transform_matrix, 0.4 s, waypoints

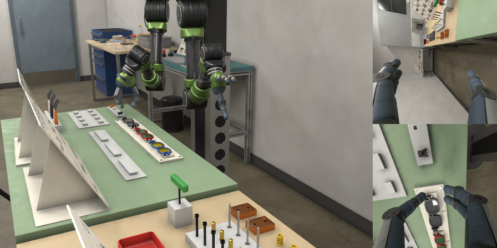R 370 119 958, 0 1 -100, -100 5 0, 34, tips 0 -26 145, 12 25 146, -12 25 146. L 162 690 1087, 17 94 -31, -5 -31 -95, 126, tips 0 75 145, 12 -74 147, -12 -74 147. Base. Camera 862 1908 1429, -39 -87 -30, -91 41 -2
right matrix: -0.051 -0.999 0.002 0.370 -0.999 0.051 0.006 0.119 -0.006 -0.002 -1.000 0.958; gripper: 0.034; thumb: 0.000 -0.026 0.145; index: 0.012 0.025 0.146; middle: -0.012 0.025 0.146
left matrix: 0.985 -0.054 0.165 0.162 -0.174 -0.306 0.936 0.690 0.001 -0.950 -0.311 1.087; gripper: 0.126; thumb: 0.000 0.075 0.145; index: 0.012 -0.074 0.147; middle: -0.012 -0.074 0.147
base: 0.000 0.000 0.000

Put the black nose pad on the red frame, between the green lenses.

right matrix: 0.018 -1.000 0.004 0.385 -1.000 -0.018 0.001 0.040 -0.001 -0.004 -1.000 0.938; thumb: 0.000 -0.026 0.146; index: 0.012 0.025 0.147; middle: -0.012 0.024 0.146
left matrix: 0.985 -0.054 0.165 0.163 -0.174 -0.308 0.936 0.690 0.000 -0.950 -0.312 1.087
